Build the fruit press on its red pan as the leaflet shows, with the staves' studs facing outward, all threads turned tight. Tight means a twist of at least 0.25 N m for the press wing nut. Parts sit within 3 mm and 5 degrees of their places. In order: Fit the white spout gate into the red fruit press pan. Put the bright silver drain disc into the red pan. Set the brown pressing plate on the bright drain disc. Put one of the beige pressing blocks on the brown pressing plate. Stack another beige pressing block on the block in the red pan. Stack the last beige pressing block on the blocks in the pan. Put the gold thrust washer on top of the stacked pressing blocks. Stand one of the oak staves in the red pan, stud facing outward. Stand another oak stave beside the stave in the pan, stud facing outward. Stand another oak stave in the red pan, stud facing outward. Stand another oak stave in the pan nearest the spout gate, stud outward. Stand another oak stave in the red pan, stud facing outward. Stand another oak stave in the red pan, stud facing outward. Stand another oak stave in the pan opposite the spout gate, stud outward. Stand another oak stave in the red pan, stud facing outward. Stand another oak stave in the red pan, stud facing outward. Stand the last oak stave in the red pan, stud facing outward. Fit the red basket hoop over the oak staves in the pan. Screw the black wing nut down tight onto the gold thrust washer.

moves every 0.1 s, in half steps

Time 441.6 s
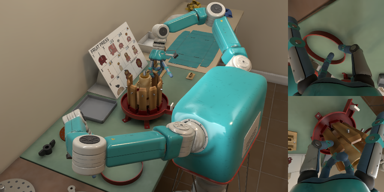C536 R514698568491591460431465437022t500482622i598500607m500517623r518500580e587637614 L455730461533594499406533502020t500517623i596500608m500484623r407500611e462657398

hold
hold
hold
R503480504t500497500i498500502m500504500r490500522
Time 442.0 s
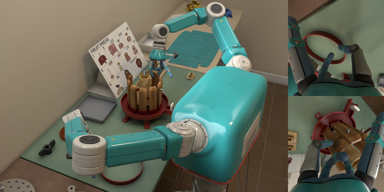C536 R515697568491591460431465436022t500482623i598500607m500517623r518500580e587637614 L455730461533594499406533502020t500517623i596500608m500484623r407500611e462657398

R503460506t500496500m500506500r441500548e510484494
R504440509r392500529e514478492
R505432516500502500500r399500506e515480492
R508454541499508497500r434500482
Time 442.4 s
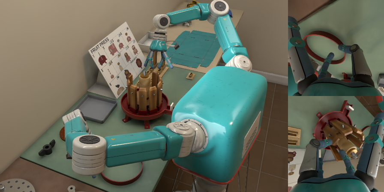C536 R515685572491591460430465437031t500478623i596500608m500523623r419500620e590633612 L455730461533594499406533502020t500517623i596500608m500484623r407500611e462656398

R513484568501518494500
R517504594504534488500r490500492
R518510610507546483500e531506510
R519512615508552481500e527502505
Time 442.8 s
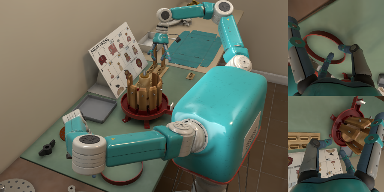C536 R519686593489593465413475459032t500478623i596500608m500523623r406500611e597635615 L455730461533594499406533502020t500517623i596500608m500484623r407500611e462656398

R518514617510554482500e520504504
R518516617511554483500r498500498e512504504
R518516617514552483500r498500498
R518516614516552484500
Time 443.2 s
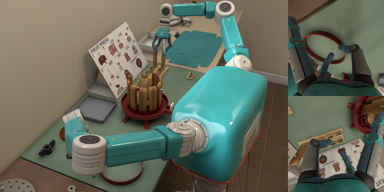C536 R523690619490597478401489496032t500478623i596500608m500523623r406500610e600636616 L455730461533594499406533502020t500517623i596500608m500484623r407500611e462656398

R518518614518552483500
R517516616520550484500e476504498
R518516614520548484500e468504496
R516514604518538487500
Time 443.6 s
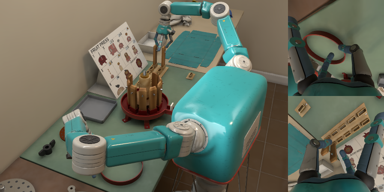C536 R526694642496600493404499528032t500478623i596500608m500523623r406500610e595637616 L455730461533594499406533502020t500517623i596500608m500484623r407500611e462656398

R515514590514526492500
R510510565507514495500
R507504538504506497500
R503498515
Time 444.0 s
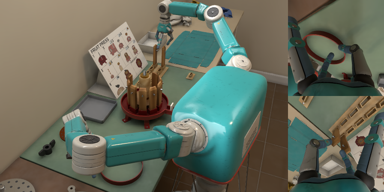C536 R529696658501600500409501541032t500478623i596500608m500523623r406500610e589642617 L455730461533594499406533502020t500517623i596500608m500484623r407500611e462656398

R503498504
hold
hold
R503504499t500503501m500495500
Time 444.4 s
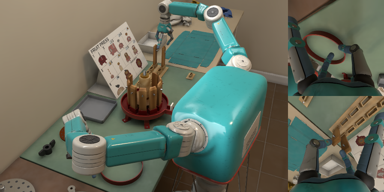C536 R529697658501600500409501541032t500478623i596500608m500523623r406500610e589642617 L455730461533594499406533502020t500517623i596500608m500484623r407500611e462656398

R503514499t500504501
R502530501501500503500t500505500m500494500
R500542500t500506500m500494500
R503536499t500506500m500494500e500508504
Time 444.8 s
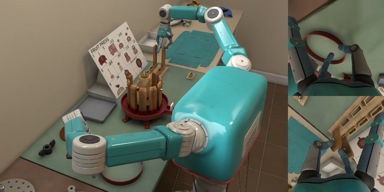C536 R529704658500600500409500541018t500484624i596500608m500516624r406500610e590644618 L455730461533594499406533502020t500517623i596500608m500484623r407500611e462656398

R501520498t500505500m500494500
R501506498500498500500t500506500m500494500
Rt500506500m500494500
Rt500503499m500497499
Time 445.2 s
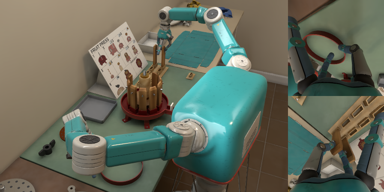C536 R529706658500600500408500540009t500490624i596500608m500512625r406500610e590645618 L455730461533594499406533502020t500517623i596500608m500484623r407500611e462656398

Rt500509494i499500501m500485491r499500499
Rt500517488i496500503m500473480r502500501
R501494498t500523483i494500505m500467472r505500504
R501476498i495500504m500468473r505500504
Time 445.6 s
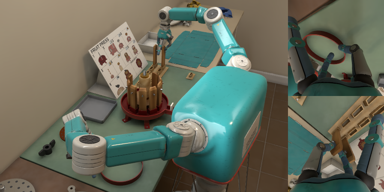C536 R529706658500600500408500540006t500491623i592500612m500510623r411500614e590645618 L455730461533594499406533502020t500517623i596500608m500484623r407500611e462656398

R501458498i495500504r504500503
R499448490500496500500i495500504r503500502
R492448477500488500500i494500504
R478460445500464500500
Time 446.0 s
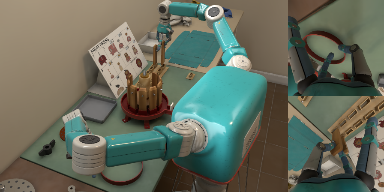C536 R527696655500600500406500533006t500491622i586500617m500510623r416500618e590641617 L455730461533594499406533502020t500517623i596500608m500484623r407500611e462656398

R466472411500438500500e505472487
R460480394502414501500i496500503r499500499e499472486
R456482388502400501500i495500503e489480487
R455484387500396500500i496500502e480486487
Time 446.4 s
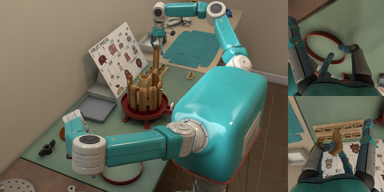C536 R518692632500600501406500467006t500491622i581500620m500510623r419500620e589636614 L455730461534594499406534502020t500517623i596500608m500484623r407500611e462656398

R456486388500396500500i500500499e472488485
R456486388500396500500i499500500e466492484
R455486387500396500500i497500501e459494480
R455486387500394500500i495500502e452496476
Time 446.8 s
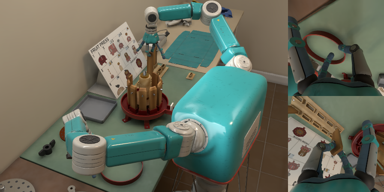C536 R507690607500600501458501409006t500491622i579500620m500510623r420500620e582634610 L455730461533594499406533502020t500517623i596500608m500484623r407500611e462656398

R457486386500394500500e446498473
R456488388500396500500e442500469
R455490389500400500500e438502464
R459490396500420500500e440504460
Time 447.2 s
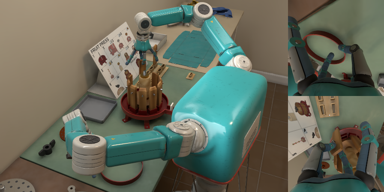C536 R497688582501600501533500406006t500491622i576500621m500510623r420500620e569634603 L455730461533594499406533502020t500517623i596500608m500484623r407500611e462656398

R465490406500444500500e447502460
R475494432500470500500e461502467
R483496459e477502479
R493498483e490500490
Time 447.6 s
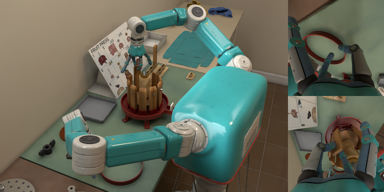C536 R492688570501600501551500414006t500491622i576500621m500510623r420500620e560634596 L455730461533594499406534502020t500517623i596500608m500484623r407500611e462656398

hold
R503496499
hold
hold
R501504498498500499500
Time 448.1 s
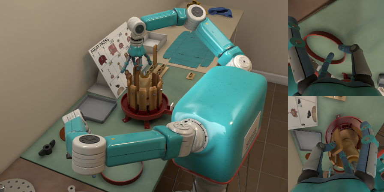C536 R492688569501600501550500414006t500491622i576500621m500510623r420500620e560634596 L455730461533594499406534502020t500517623i596500608m500484623r407500611e462656398

R500508500
R500508500
R501506498
R503510499
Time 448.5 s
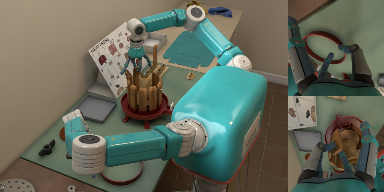C536 R491690569501600500550499414006t500491622i576500621m500510623r420500620e559635596 L455730461533594499406534502020t500517623i596500608m500484623r407500611e462656398

R503514499
R502512501
R500506500
R501500498
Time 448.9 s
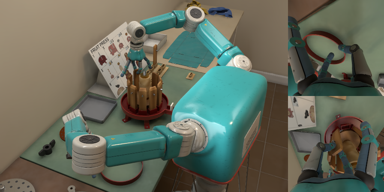C536 R491693570501600500550499414006t500491622i576500621m500510623r420500620e559636597 L455730461533594499406534502020t500517623i596500608m500484623r407500611e462656398

hold
hold
R503506499t500512493m500482489r498500499
R503514499t500499500m500499500r499500500
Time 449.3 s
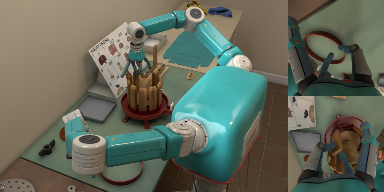C536 R492695569501600500550499414006t500491623i576500621m500510623r420500620e559637597 L455730461533594499406533502020t500517623i596500608m500484623r407500611e462656398

R503516499t500499500m500501500
R501512498498500499500t500498500m500502500
Rt500497499m500503499
R500496500t500492499i506500497m500508499r496500497
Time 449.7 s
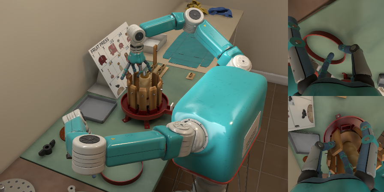C536 R491697570502600499550498413013t500487623i576500621m500513623r419500620e558638598 L455730461533594499406533502020t500517623i596500608m500484623r407500611e462656398

R502478501t500489500i511500494m500511500r491500494
R501462503502502501500t500492500i515500491m500509500r488500492e505482491
R504454514502504501500t500496501i513500492e511476492
R507458529501512498500i510500493m500502500r495500496
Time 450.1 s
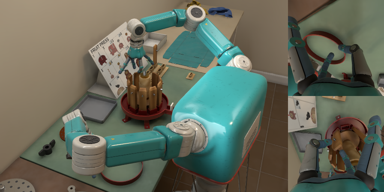C536 R491691571501600500549499413031t500478623i590500614m500522623r409500613e560635597 L455730461534594499406534502020t500517623i596500608m500484623r407500611e462656398

R517476561503538499500r497500497
R525496593505564498500i503500498r497500497
R531506610507586499500i502500498r497500497e540496531
R531508615509598500500r495500495e540494526
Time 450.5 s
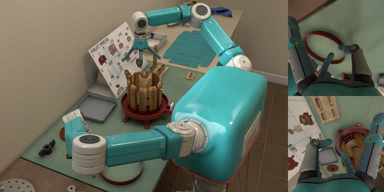C536 R497689593503600503497503400032t500477623i595500609m500523623r409500613e567634602 L455730462534594499406534502020t500517623i596500608m500484623r407500611e462656398

R531508615511602501500e535498524
R533512616512604502500e530502521
R533512616512604504500e524504518
R531510615512604507500e519506515
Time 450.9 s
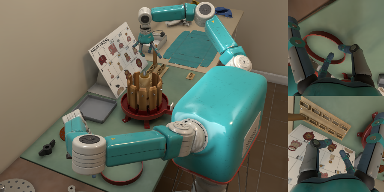C536 R503691615505600508434509426032t500477623i596500608m500523623r408500612e574634606 L455730461534594499406534502020t500517623i596500608m500484623r407500611e462656398

R531510615514602508500e513510514
R533512616516602509500e507514513
R531512615515602510500e501518510
R530512612516598513500e493524512
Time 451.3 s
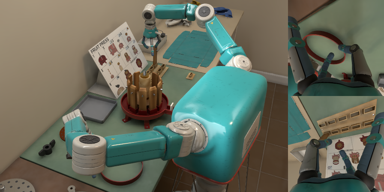C536 R510694641507599515400508495032t500477623i596500608m500523623r408500612e575637609 L455730461533594499406533502020t500517623i596500608m500484623r407500611e462656398

R530510605512580511500e487530511
R526510594510556507500
R518506567507530504500
R512502541504512502500
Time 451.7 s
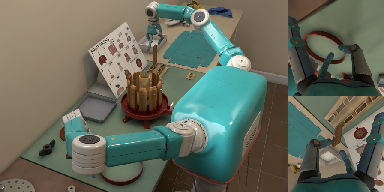C536 R516697662508598519408500540032t500477623i596500608m500523623r408500612e572644611 L455730462533594499406533502020t500517623i596500608m500484623r407500611e462656398

R507498517
R503498504
hold
hold
hold
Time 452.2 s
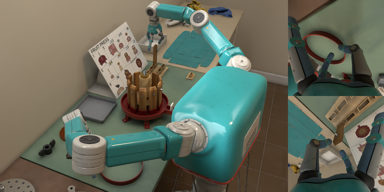C536 R516697664508598519409500541032t500477623i596500608m500523623r408500612e571646612 L455730461533594499406533502020t500517623i596500608m500484623r407500611e462656398

hold
R501502498t500505500m500497501
R501512498m500496501
R502528501t500506500m500495500
R502540501t500506500m500494500
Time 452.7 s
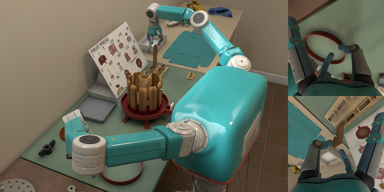C536 R516701664508598519409500540024t500482623i596500608m500520624r408500612e572647612 L455730461533594499406533502020t500517623i596500608m500484623r407500611e462656398

R501532498t500506500m500494500
R501518498501498498500t500506500m500494500
R503506499t500506500m500494500
Rt500506499m500493499
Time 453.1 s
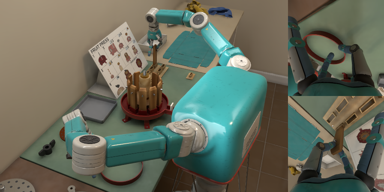C536 R516706664509598519408501540011t500489624i596500608m500513624r408500612e572649613 L455730461533594499406534502020t500517623i596500608m500484623r407500611e462656398

Rt500503499m500497499
Rt500509494i498500502m500485491r497500498
Rt500518488i495500504m500473481r499500500
R500492500t500523482m500467472r503500502
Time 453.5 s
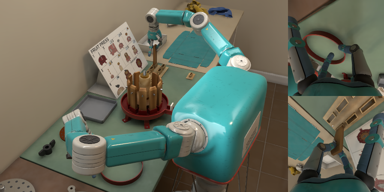C536 R516706664509598519408501540006t500492623i593500611m500511623r407500611e572649613 L455730461533594499406534502020t500517623i596500608m500484623r407500611e462656398

R501474498i495500504m500468474r506500505
R500456496t500522484i495500504m500468474r506500504
R500446487502496501500i495500504r503500502e503470490
R498448467500488500500i494500504r502500501e514458487
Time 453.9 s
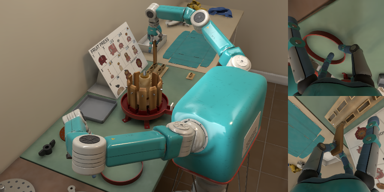C536 R516697662508598520407500537005t500492622i588500615m500511623r414500617e572645612 L455730461533594499406534502020t500517623i596500608m500484623r407500611e462656398

R495460434500468500500i494500504r504500503
R490474406500446500500i494500504r505500503
R489480387499430502500i495500503r503500502
R486482374499418502500e550460495
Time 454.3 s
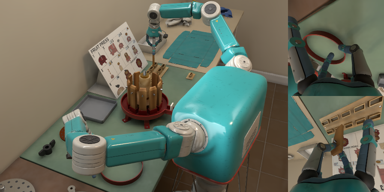C536 R513693641499598521400500495005t500492622i581500620m500511623r418500619e583635611 L455730461534594499406534502020t500517623i596500608m500484623r407500611e462656398

R486484367500412500500e538468493
R487484365498410499500e524478493
R487486368498410499500i498500501e515484494
R487486368498410499500e502488492
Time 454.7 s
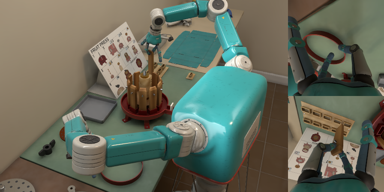C536 R510691615488598517421501439005t500492622i580500620m500511623r418500619e589629609 L455730461534594499406534502020t500517623i596500608m500484623r407500611e462656398

R485486369500410500500e491492491
R485488369500412500500e481494490
R486488374498424499500e472492485
R488490384498442499500e466492479
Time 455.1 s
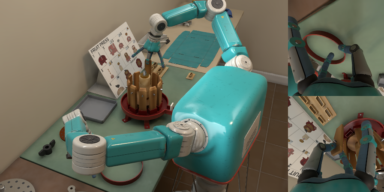C536 R505688583481598505479501402005t500492622i579500621m500511623r418500619e585627606 L455730461533594499406533502020t500517623i596500608m500484623r407500611e462656398

R490492410500464500500e469492478
R493496442499486502500
R498498470
R500496491498500499500
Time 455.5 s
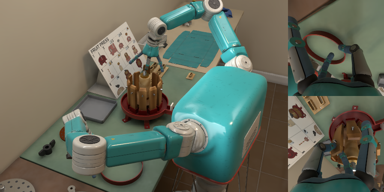C536 R504688572480598502489500401005t500492622i579500621m500511623r418500619e580625603 L455730461533594499406533502020t500517623i596500608m500484623r407500611e462656398

R501496498
R502498501500500500500
hold
R502500501499500502500
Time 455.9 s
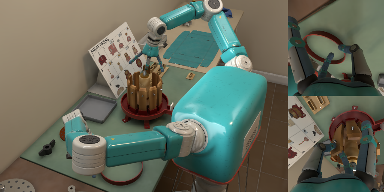C536 R504688572481598502490500401005t500492622i579500621m500511623r418500619e579626603 L455730461533594499406533502020t500517623i596500608m500484623r407500611e462656398

R501506503497500501500
R501508503497500501500
R501508503497500501500
R500510500
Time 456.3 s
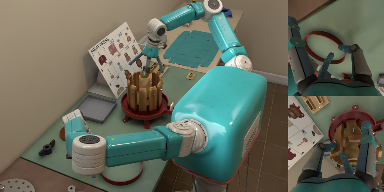C536 R504691573480598500490498401005t500492622i579500621m500511623r418500619e580627604 L455730461533594499406533502020t500517623i596500608m500484623r407500611e462656398

R501514498
R503512499
R503508499
hold
